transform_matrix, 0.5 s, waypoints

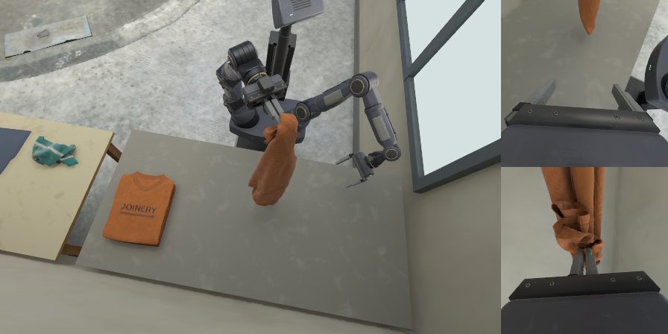R 533 17 1538, 80 59 -9, -59 81 0, 4. L 414 389 1009, 29 -65 -71, -91 -41 -1, 110. Base. Camera 893 -28 2069, -38 -2 -92, -16 99 4
right matrix: -0.072 -0.590 0.804 0.533 -0.051 0.807 0.588 0.017 -0.996 0.002 -0.088 1.538; gripper: 0.004
left matrix: 0.284 -0.913 0.293 0.414 -0.646 -0.408 -0.645 0.389 0.709 -0.006 -0.706 1.009; gripper: 0.110
base: 0.000 0.000 0.000

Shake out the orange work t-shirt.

right matrix: -0.071 -0.589 0.805 0.533 -0.049 0.808 0.587 0.017 -0.996 0.002 -0.086 1.545; gripper: 0.002
left matrix: 0.284 -0.913 0.293 0.414 -0.646 -0.408 -0.645 0.389 0.709 -0.006 -0.705 1.015
